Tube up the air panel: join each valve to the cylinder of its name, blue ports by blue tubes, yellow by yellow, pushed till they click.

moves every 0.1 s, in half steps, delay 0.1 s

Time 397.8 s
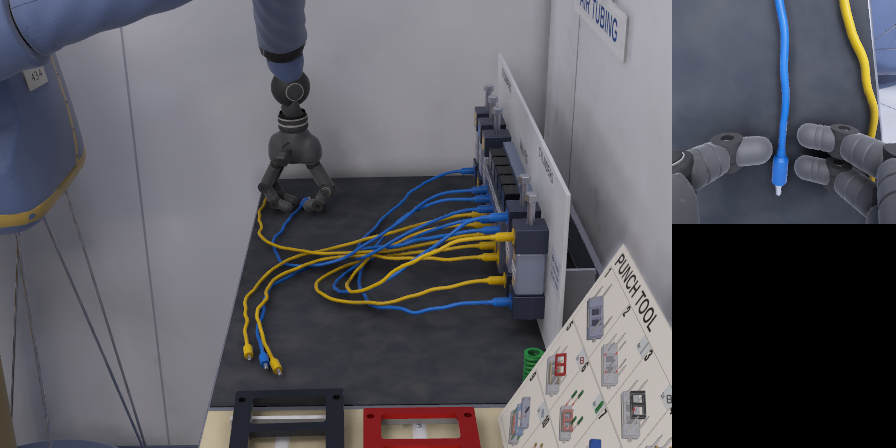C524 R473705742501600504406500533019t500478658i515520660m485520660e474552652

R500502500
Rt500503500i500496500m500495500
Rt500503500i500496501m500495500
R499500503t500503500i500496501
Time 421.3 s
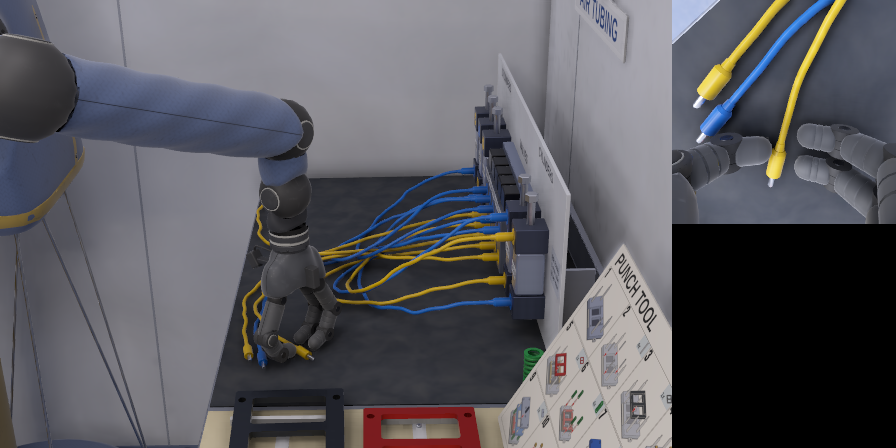C524 R479705601502600498566500575020t500478658i515520660m485521660e411575529

R493498508500510500500
Ri500501501e501496502
hold
R499500503i500501501
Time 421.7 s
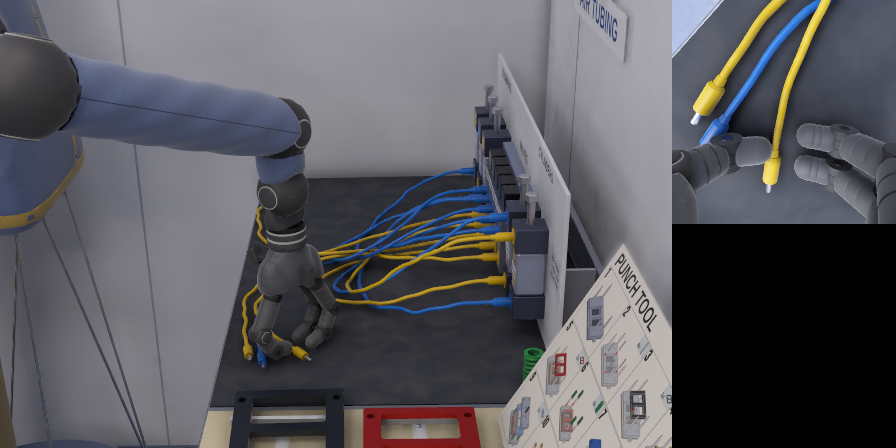C524 R478705602502600498571500571020t500478658i515520660m485521660e411575529

hold
R496498502499502498500t500505500i500496500m500495500
R493498499499504498500
R492500497i500496500m500495500
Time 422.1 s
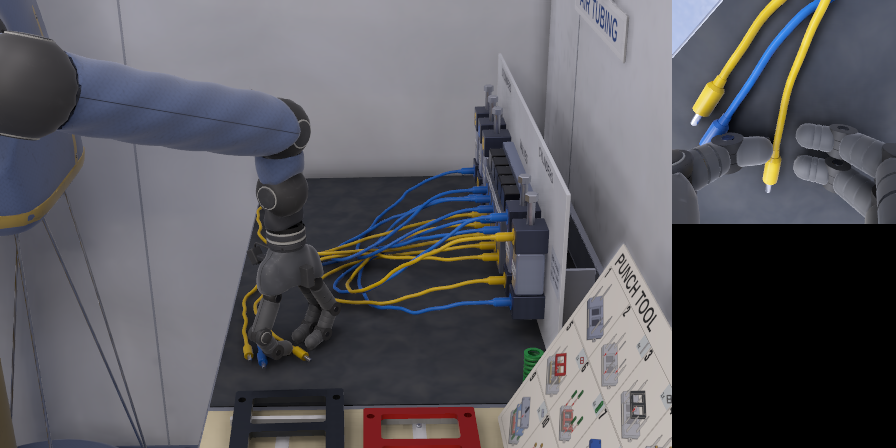C524 R478705602503600498572500569014t500481658i515517659m485517660e411575529

Rt500503501i500496501m500495500
R498500501t500503501i500496501m500495500
R499502503i500496501m500495500
Rt500504500i500496501m500495500
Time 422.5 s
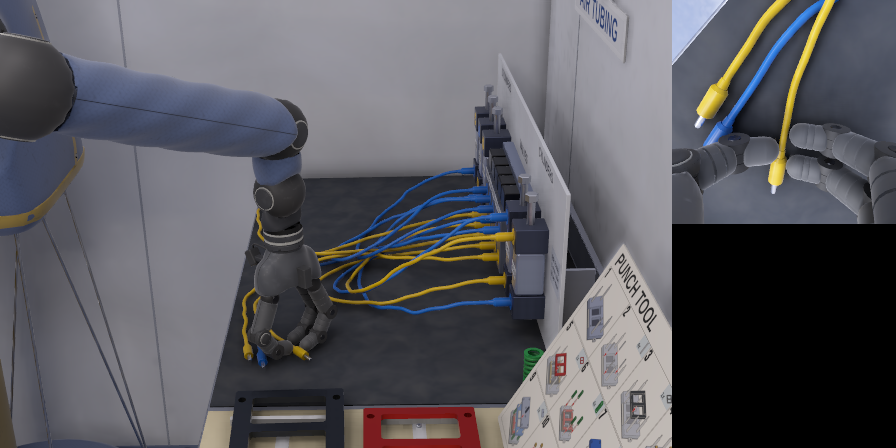C524 R477705601503600498572500569006t500484659i515513659m485513660e410575529

R498502501t500499500i500496501m500501500
R498500501i500496501m500501500
Ri500495500
R498496501i500495500
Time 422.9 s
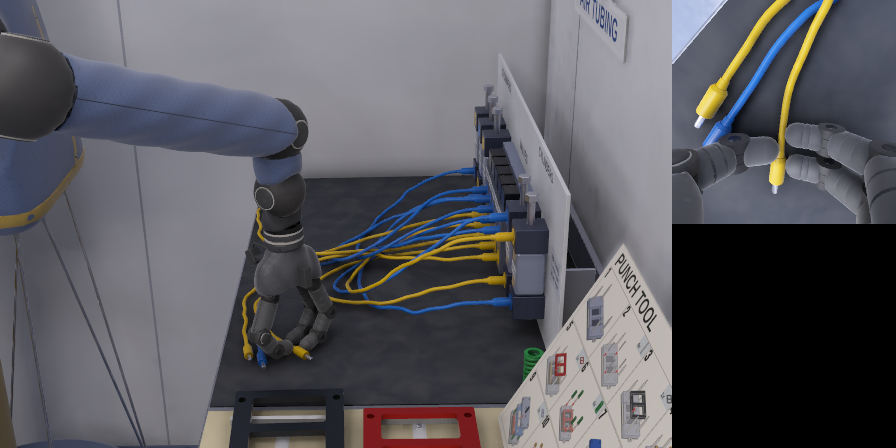C524 R477705601503600498572500569005t500484659i515509660m485513661e410575529

R498488501i500495500
R498478501i500495500
R498468501t500503499i500499499m500498499
R496462502t500505498i500498498m500496498
